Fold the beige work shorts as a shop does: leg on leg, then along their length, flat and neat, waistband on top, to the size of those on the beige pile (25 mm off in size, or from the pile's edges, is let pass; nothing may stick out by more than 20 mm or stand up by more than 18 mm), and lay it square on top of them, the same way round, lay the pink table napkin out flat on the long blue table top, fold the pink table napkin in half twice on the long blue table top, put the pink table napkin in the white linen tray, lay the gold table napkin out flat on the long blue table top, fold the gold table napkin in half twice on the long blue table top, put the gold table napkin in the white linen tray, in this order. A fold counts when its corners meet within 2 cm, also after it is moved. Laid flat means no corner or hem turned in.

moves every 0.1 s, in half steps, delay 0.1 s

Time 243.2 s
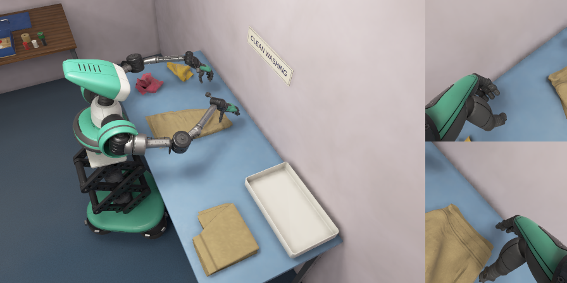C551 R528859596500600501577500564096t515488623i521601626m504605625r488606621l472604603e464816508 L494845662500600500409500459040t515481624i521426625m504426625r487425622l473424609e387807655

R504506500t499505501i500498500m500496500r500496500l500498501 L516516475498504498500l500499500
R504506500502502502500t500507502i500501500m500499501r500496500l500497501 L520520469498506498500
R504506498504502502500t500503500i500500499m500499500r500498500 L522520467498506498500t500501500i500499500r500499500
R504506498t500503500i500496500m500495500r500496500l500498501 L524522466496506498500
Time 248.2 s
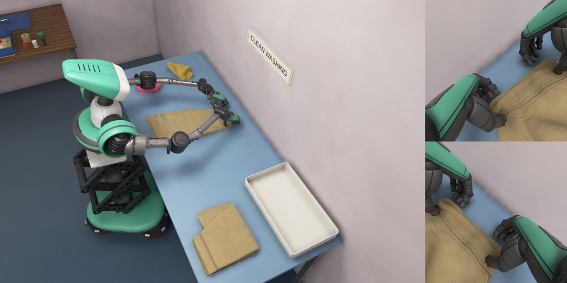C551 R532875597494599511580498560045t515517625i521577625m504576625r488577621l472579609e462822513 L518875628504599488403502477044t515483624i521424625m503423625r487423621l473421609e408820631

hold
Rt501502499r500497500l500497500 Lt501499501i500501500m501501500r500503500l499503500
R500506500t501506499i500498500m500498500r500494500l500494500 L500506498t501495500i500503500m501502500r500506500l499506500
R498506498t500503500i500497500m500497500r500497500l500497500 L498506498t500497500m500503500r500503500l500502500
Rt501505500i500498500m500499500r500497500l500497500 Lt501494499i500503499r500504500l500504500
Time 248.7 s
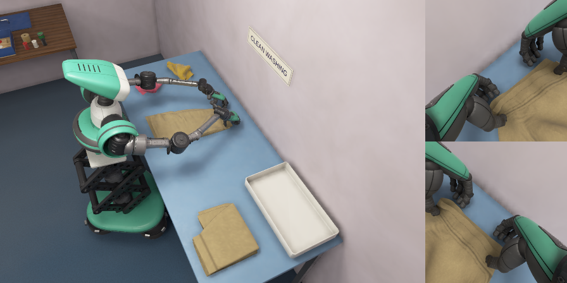C551 R532875597494599511580498560043t515518624i521577625m504576625r488574621l472576609e462822512 L518875628504599488403502477043t514482624i521425625m504424625r487426622l472424609e408819631

R500506500t501500500m500499500r499500500l500499500 L498508500t502484498i499508499m500505499r500503500l500504500
R498506500t500501500r499498500l500498500 L498506500t503474494i499513497m500507498r500504500
R498506498t501510498i500495499m500497499r500497500l500497500 L498506500t503469490i499515496m500509497r500503500l500503500
R498506498t500503500i500497500m500496500r500498500l500498500 L498506500t502478492i500512497m500508498r500505500l500505500
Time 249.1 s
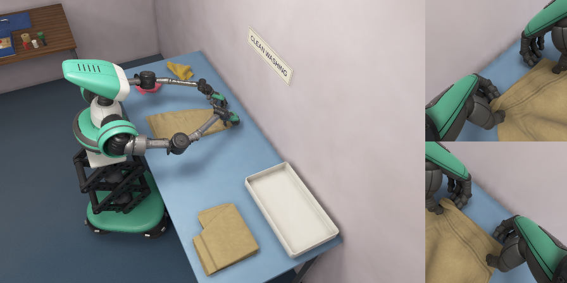C551 R532875596494599511580498560039t515520624i521574625m504574625r487572621l472574609e462822511 L517875628504599488403502477030t515475624i521431625m504428625r487430621l472428609e407820632

R498506498t500503500i500496500m500495500r500497500l500497500 L498504500t500492498i500506500m500505500r500505500l500506500
Rt500502501 L498502500t500500501i500504500r500505500l500505500
R496506498i500497500m500495500r500497500l500497500 L498502498t500501502i500504500m500502501r500505500l500504500
Rt500503500i500497500 L496504498t499503502i500503500m500502500r500504500l500504500
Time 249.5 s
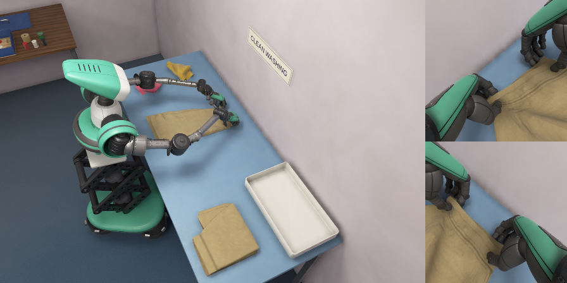C551 R531875596494599511580498560030t515525624i521570625m504569625r487569621l472570609e462823510 L517876628505599488403502477003t517456619i520439624m504436624r487436622l472435609e406820633

R496506498t500504500i500497500m500495500r500496500l500496500 L496506498t499504502i500502500m500502500r500503500
R496508498i500497500 Lt499505502m500502500r500503500l500503500
R498508498t500504500i500497500m500496500r500496500l501496500 L496508500t500501501i500504499m500503500
R498506498t500504500i500497500 Ll500502500
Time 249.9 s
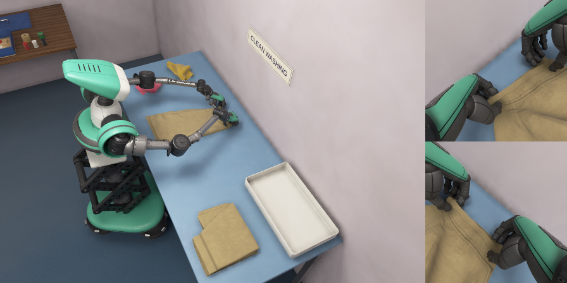C551 R531875595494599511580498560023t515528624i521567625m504565625r487565621l472567609e462823509 L516876627505599488403502477003t516457620i521440624m504438624r487441622l472439609e406821634

R498508498t500504500i500497500m500496500r500496500l500497500 L496508500t500495499i500506498m500504499r500501500
R498508498t500504500i500496500 L496508500t500491497i500509497m500505498r500501500
R498508498t500505500m500495499r500496500l500497500 L496508500t501485494i500513496m501507498l500501500
R498508498t500505500i500496500 L496508500t501484492i499514495m501508497r500501500
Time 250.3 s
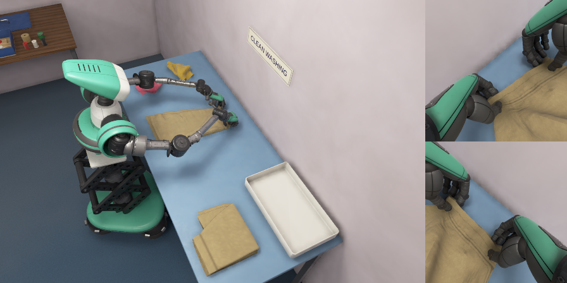C551 R530875595494599511580498560017t515531624i521563625m504562626r487561621l472563609e462823508 L515876627505599488403502477002t517456620i521440624m504439625r487442622l472440609e405821634

R498508496t500506500i500496501m500495500r500496500l500496500 L496508500t502481490i499516494m501509497r500502500l500502500
R496508496i500496500m500496500 L496508500t502480490i499517494m500509497
Rt500507500i500494500m500494500r500495500l500494500 L494508500r500502500l500502500
R498510496t500507499i500493499m500493499r500495500l500494500 Lt502479489i499518493m500510496
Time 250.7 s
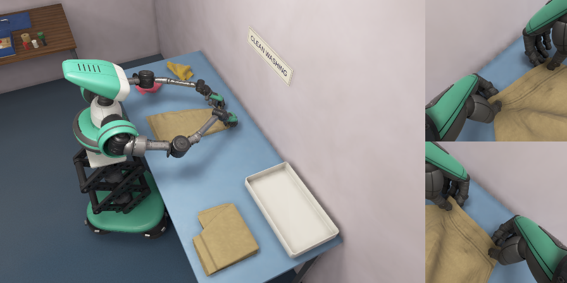C551 R530875595494599512580498560011t515534625i521559626m504559626r487558622l472559609e462823507 L515876627505599488403502477000t517455620i521440625m504440625r487444622l472442609e404821635

Rt500508499m500492499r500494500l500494500 L496508500i498519492r500502500l500502500
R498510498t500503499i500493499m500496498r500494500l500494500 L496510500500500502500t502479489
Rt500502499r500494500l501495500
R500508498i500493499 L498508502t503479489m501510496r500501500
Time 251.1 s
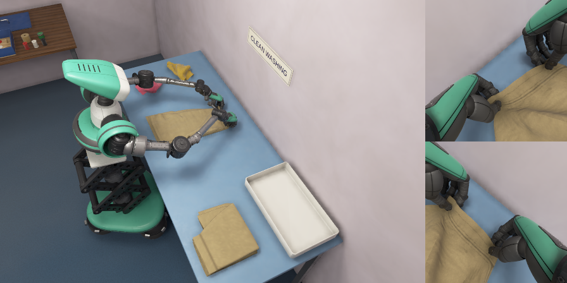C551 R529875595494599512580497560004t515536626i521555626m504556627r487552622l472552610e462823506 L514876627505599488403502478000t516454620i521440625m504441625r487446622l472444609e404821636

Rt500506499 Li499520492l500501500
Rt501519494i499491496m500494497
R500508498t503532487i498485493m501490496
Rt504539480i498480490m501488494 Lt503479489r500501500
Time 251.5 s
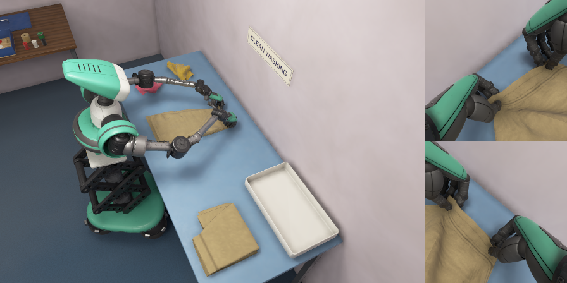C551 R529875594494599512580498560003t515536626i521552626m504556626r487548622l473549610e462823506 L514875627505599488403502478000t516453620i523441625m504442625r487447622l472445609e404821636

hold
Lm500510496
hold
Lt503479489l500501500
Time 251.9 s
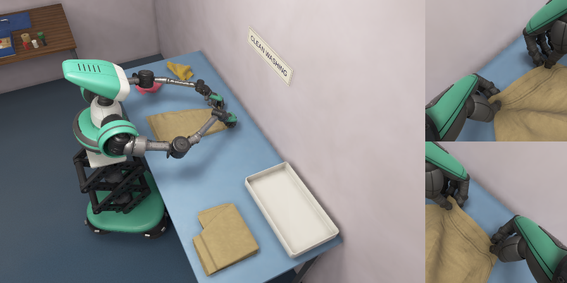C551 R529875594494599512580498560000t515540624i521553626m504555626r487548622l473549610e462823506 L514875627505599489403502478000t516453620i524441625m504442625r487448622l472446609e404821636

Lm500510496
R500504498 L498504502i496520492
R498498498 L498498500t503478488
R498490498m500488494 L496490500m501510496
R496482498 L494482498m501510496r500501500
R494476496 L492474497i495520492l500501500
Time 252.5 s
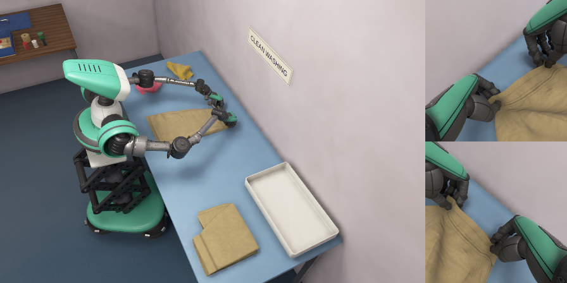C551 R529874594494599511580498560000t514541624i521553626m503554625r487548622l473549610e463823505 L514874627504599488403502477000t516453620i525442626m504443625r487448622l472446609e403821637

R492474495 L492472497t503477488
R490474495 L490472497m501510495
R490476495 L490474495i500521491r500501500
R490478495 L488476495i500522491l500501500
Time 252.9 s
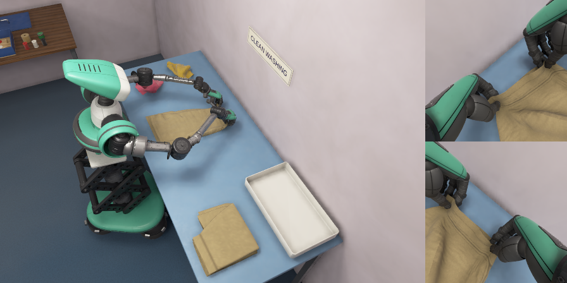C551 R527869593494599511580498560000t514541624i521553626m503553625r487547622l473549610e464822503 L512869626505599489403502478000t513453621i520441626m504443626r487449622l473447609e402820639

R488476495 L486478493
R486476493 L483478491t504477488i492516493m500512495r500501500
R486478493 L484478493
R486480493 L483478491
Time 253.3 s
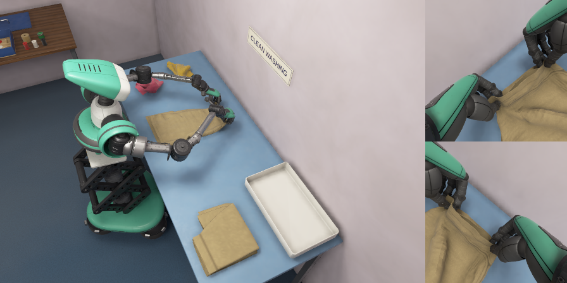C551 R524864592494599511580498560000t514541624i521553626m503553625r487547622l473549610e464820499 L509864624505599489403502477000t512452620i525446625m504442626r487450622l473448609e400818642

R486480493 L484480493t508477488i497519492r500501500l500501500
R488482495m502490495 L486480493m502514493
R490486495 L488484495
R494490496 L492488497i502520491r500501500l500501500
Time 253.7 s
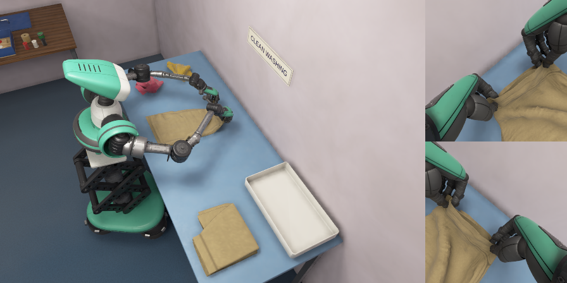C551 R522860591494599511580498560000t514541624i521553626m503553625r487547622l473549610e465819496 L506860623504599489403502478000t507452620i517444626m502441627r487451622l473449609e397817645

R496492498 L496494498
R498496498 Li500520491
Lt508477487
Li494516492
hold
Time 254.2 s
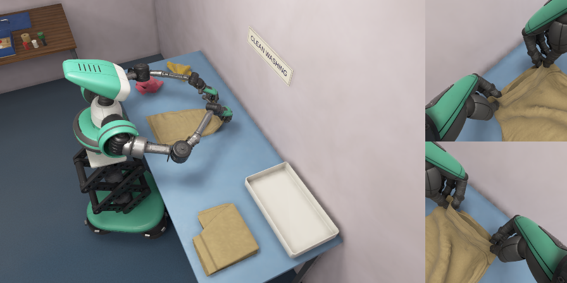C551 R521859591494599511580498560000t514541624i522553626m504553625r487547622l473549610e465819495 L505859623504599488403502477000t511451621i525447625m504441627r487452622l473450609e397817646

hold
Li492513494m501515493
hold
L498498500i495515493
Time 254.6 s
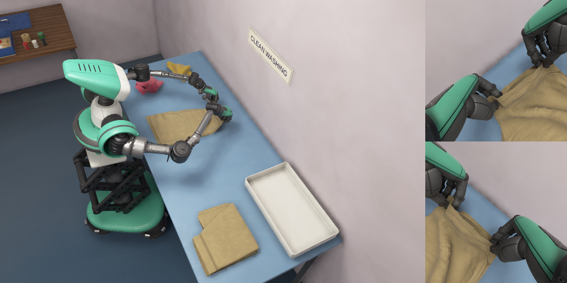C551 R521859591494599511580498560000t514541624i522553626m504553625r487547622l473549610e465819495 L505859622504599488403502478000t511450620i525449624m503441627r487452622l473450609e397817646

Li501518491
hold
Ri497478490 Li503518492
R500498498 L500500504
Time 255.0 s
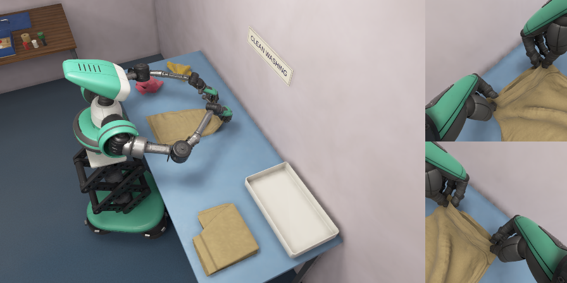C551 R521859591494599511580498560000t514541624i522553626m504553625r487547622l473549610e465819496 L505859622504599488403502478000t505450619i518447625m502439628r487452622l473450609e397817646

R500494498498502498500i497478490 L502502504498500500500
R498488498496502498500 L504506502494500498500
R496484498494502496500t505535482 L508508501492498499500
R496482500494502496500 L510510503490498499500
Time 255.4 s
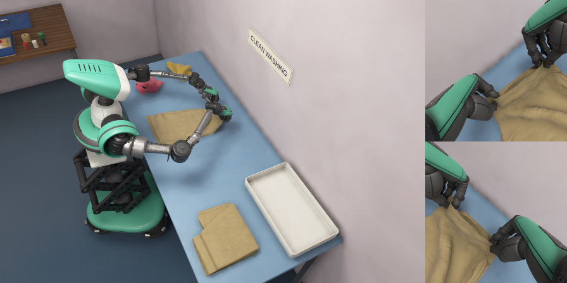C551 R521858591495599510581498559000t514541624i522553626m504553625r487547622l473549610e465818496 L506860622505599486403501477000t507450619i520448625m503440628r487452622l473450609e397818645

R496478500494502496500m501489495 L512512503490498499500
R494476500492502497500 L512512505488498497500
R494474500492502497500 L514512503488498497500
R496478500492502497500 L512512503488498497500
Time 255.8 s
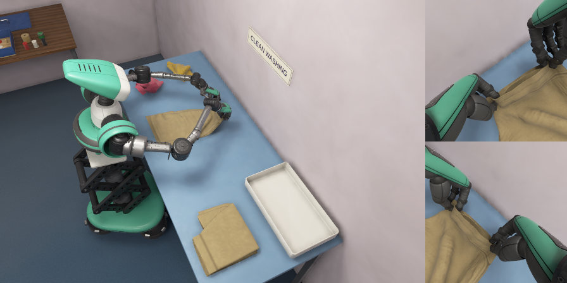C551 R520854591497600505581499558000t515541624i522553626m504553626r487547622l473549610e466816497 L508862623506598479403501476000t507450619i520448625m503440628r487452622l473450609e398819644

R496480498494502496500 L512510501490498499500
R496484498496500498500 L508508503492498499500
R498488498496500498500 L506506502494498498500
R500492498 L502506502
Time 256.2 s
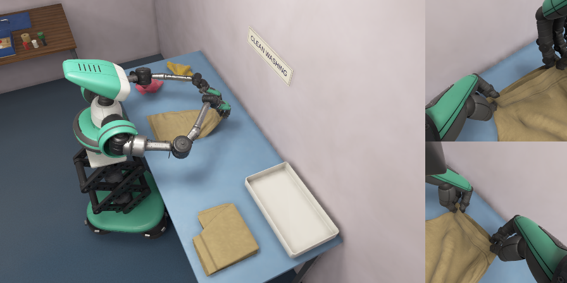C551 R519850591500600501582500557000t515542624i522554627m505554626r487547622l473549610e466813498 L511864623508595471403500475000t507450619i521448625m503440628r487452622l473450609e399821642

R500494498i497477489
R500496498
L498500504
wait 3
L500500502t511480490i499516493
L500500500t510491497i500508496m501511494r500496500l500497500
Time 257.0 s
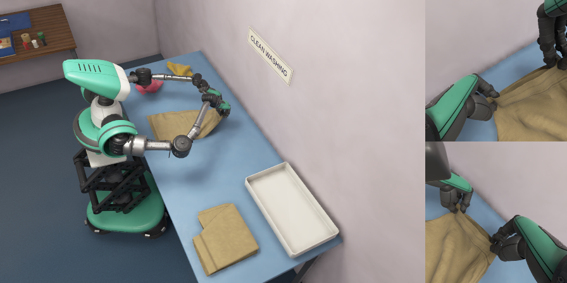C551 R519849591500600500582500557000t514542624i522554627m505554626r487547622l473549610e466813499 L512864622508595470403500474000t507450619i521448625m503440628r487452622l473450609e399821641

L500500500t509507503i500498499m501505496r500493500l499494500
L502498498t508512505i500495501m501504497r500493500l500494500
Lt509518505i499491501m501500497r500492500l500493500
L504496498t507513503m501501498l500494500
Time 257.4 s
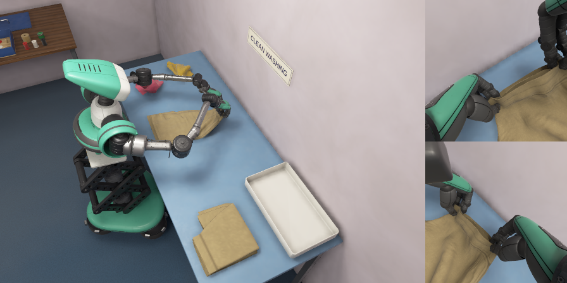C551 R519849590500600500582500557000t514542624i521554626m505554626r487547622l473549610e466813499 L512864622508595470403500474002t513460623i521444625m504442626r487445622l472444609e400821641

L504496500t502512501i500491500m500494499r500491500l501493500
L504496500t499502500i500498500m500498500r500497500l500496500
L504496500t498504500i500495500m500493501r500493500l500493500
L504496500t499500500i500499500m500497501r500497500l499496500
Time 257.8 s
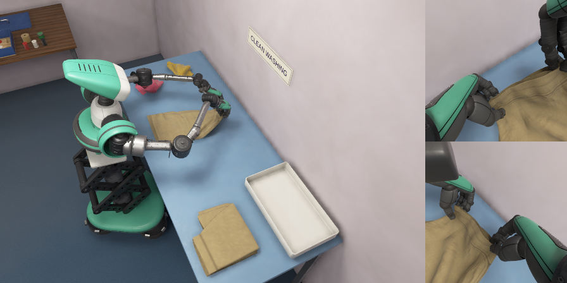C551 R519849590500600500582500557000t514542624i521554626m505554626r487547622l473549610e466813499 L513864622508595470403500474018t516471625i521437625m504438625r487437622l473437609e401821640

L504496500t500506499i500493500m500492500r500492500l500492500
L504498502t500501500i500499500m500499500r500499500l500498500
L504498502t500506500i500495500m500494500r500495500l500494500
L504498502t500502500i500499500m500498500r500498500l500498500
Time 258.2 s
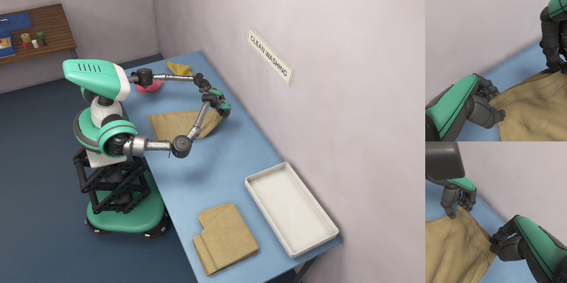C551 R519849590500600500582500557000t514542624i521554626m505554626r487547622l473549610e466813499 L514863622508595470403500474027t515474625i521432626m504432625r487432622l473430610e402820639

L502496502t500507500i500493500m500493500r500493500l500493500
L502496502t500501500i500499500m500499500r500499500l500499500
L504498502t500506500i500494500m500495500r500494500l500494500
L504498502t500501500i500499500m500499500r500499500l500499500
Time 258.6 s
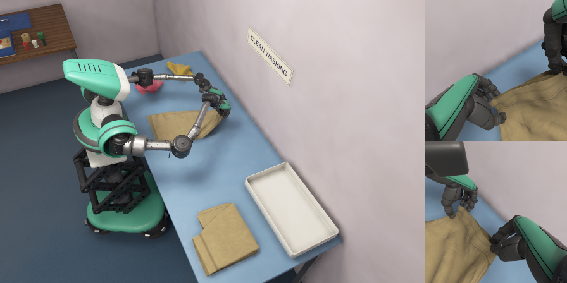C551 R519849590500600500582500557000t514542624i521554626m505554626r487547622l473549610e466813499 L515863623508595470403500474036t515479625i521428626m504427625r487427622l473425610e402820639

L504496502t500507500i500493500m500493500r500493500l500493500
L504496502t500511500i500489500m500489500r500490500l500489500
L502498502t500514500i500486500m500486500r500486500
Ll501494499
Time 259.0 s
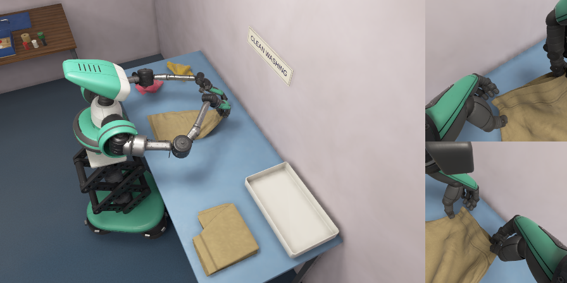C551 R519849590500600500582500557000t514542624i521554626m505554626r487547622l473549610e466813499 L516863623508595470403500474055t515488625i521418626m504418626r487418622l472414610e403819637

Ll500496499
hold
hold
hold
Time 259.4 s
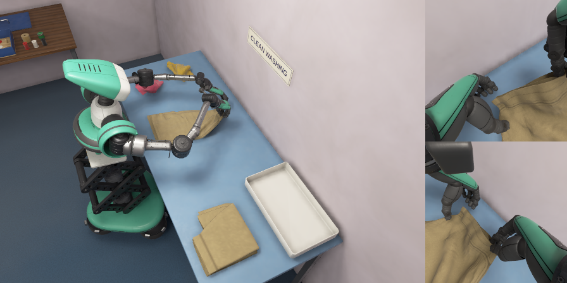C551 R519849590500600500582500557000t514542624i521554626m505554626r487547622l473549610e466813499 L516863623508595470403500474069t515495625i521411626m504411625r487410622l473410609e403819637

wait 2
L502500496
L504502494500500502500t500499500i500501500m500501500r500501500l499500500
L505504492498500504500t500496500l499500500
L507508490498502504500t500499500m500502500r500502500l500501500
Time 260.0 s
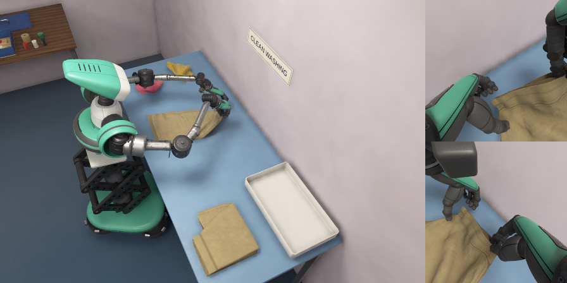C551 R519849590500600500582500557000t514542624i521554626m505554626r487547622l473549610e466813499 L516863623507595470403499474069t515495625i521411626m504411625r487411622l472410609e404819637

L509512487498502504500t500497500i500501500
L511514485498502504500t500492500i500504500m500503500r500502500
L507518488498502506500t500500499i500499500m500501500
L503520490t500496500i500503500m500502500l499497499
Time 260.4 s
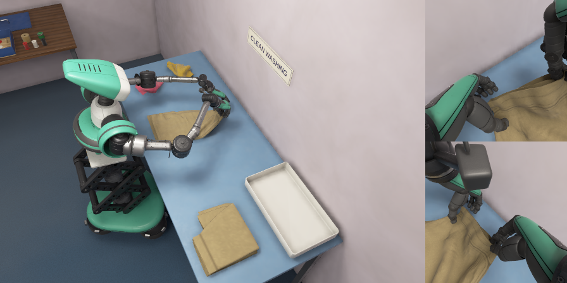C551 R519849590500600500582500557000t514542624i521554626m505554626r487547622l473549610e466813499 L518866620504595469403496476061t515489625i521414626m504414625r487413622l473414610e407819632

L501522492500500504500t500504500i500500499m500500499l499496499
L502522494500500504500t500502500i500501500m500500499
L502520494m500499500l499496499
L500516496m500500501
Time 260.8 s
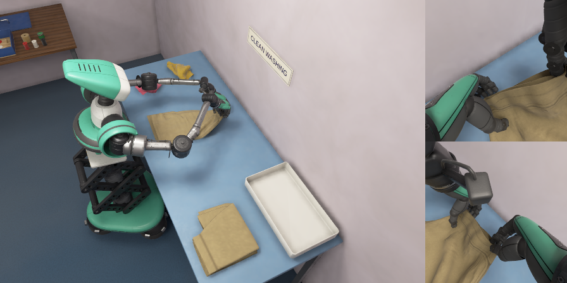C551 R519849591500600500582500557000t514542624i521554626m505554626r487547622l473549610e466813499 L519871619500595468403492476063t515492624i521414625m504414625r487413622l473411609e410819627

L498512498500500502500
L498508500
hold
hold
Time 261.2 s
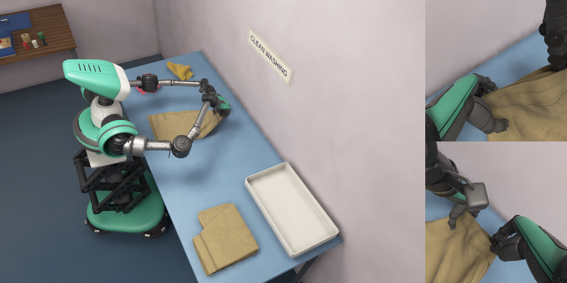C551 R519849590500600500582500557000t514542624i521554626m505554626r487547622l473549610e466813499 L519873618499595468403491476063t515492624i521414626m504414626r487413622l472410609e411819625

hold
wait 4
L498498498498502500500t500496500i500504500m500504500r500504500l500504500
L496498498t500493500i500503500m500502499r500506500l500507500
L494500498t500498500i500501500m500502500r500502500l500501500
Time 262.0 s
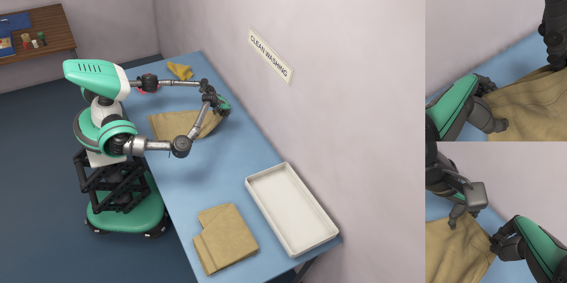C551 R519849590500600500582500557000t514542624i521554626m505554626r487547622l473549610e466813499 L518873618499595468403491477062t515492624i521415626m504415626r487414622l472411609e411819625

L494500496t500495500i500504500m500505500r500505500l500503500
Lt500496500i500505500r500505500l500505500
L496500496t500493500i500507500m500507500r500507500l500508500
L496500498500500498500t500491500i500506500m500505500r500505500l500510500
